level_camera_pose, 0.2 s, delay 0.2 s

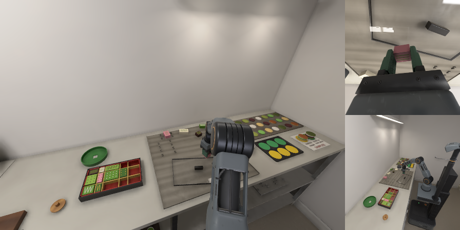R 216 605 561, 0 100 1, -85 1 -52, 36. Base. Head -18 31. Camera 691, 0 51 86, 100 0 0
R554651390500600501415501448036 B500500500 E500500

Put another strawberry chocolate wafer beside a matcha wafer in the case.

R524651387500600501412500453034
